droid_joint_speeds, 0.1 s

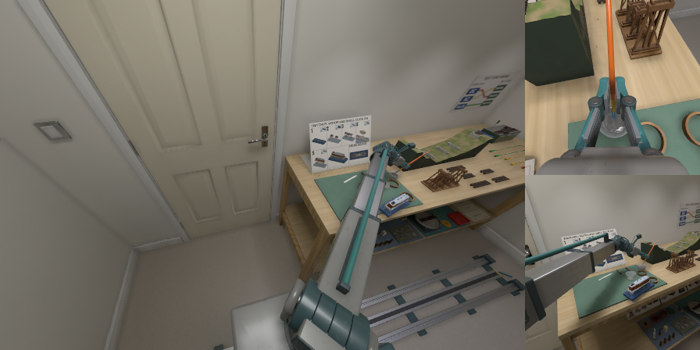R joints 49 88 191 188 -52 -56 -111, 564 -825 99, -14 -84 -53, -99 17 0, 6. Torso joints 603. Base. Camera 34 150 756, 69 -18 -70, -25 -97 0

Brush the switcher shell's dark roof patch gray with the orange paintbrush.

[0.00, 0.27, -0.023, -0.023, 0.22, -0.40, -0.06, 1.00, 0.000, 0.000, 0.000, 0.00]
